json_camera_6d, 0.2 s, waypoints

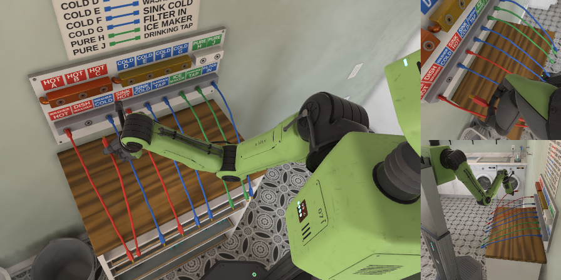R -293 39 925, -84 36 40, 44 4 90, 0, tips 17 37 107, 19 53 109, 7 46 62, -10 44 55. Base. Camera 1904, 13 -59 -80
{"arm": {"position": [-0.293, 0.039, 0.925], "rotation": [-0.311, -0.931, 0.193, 0.440, 0.039, 0.897], "gripper": 0.000, "thumb": [0.017, 0.037, 0.107], "index": [0.019, 0.053, 0.109], "middle": [0.007, 0.046, 0.062], "ring": [-0.010, 0.044, 0.055]}, "base": [0.000, 0.000, 0.000]}

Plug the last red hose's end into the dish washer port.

{"arm": {"position": [-0.292, 0.040, 0.924], "rotation": [-0.311, -0.931, 0.193, 0.441, 0.039, 0.897], "gripper": 0.000, "thumb": [0.020, 0.050, 0.099], "index": [0.022, 0.039, 0.100], "middle": [0.007, 0.046, 0.062], "ring": [-0.010, 0.044, 0.055]}, "base": [0.000, 0.000, -0.001]}
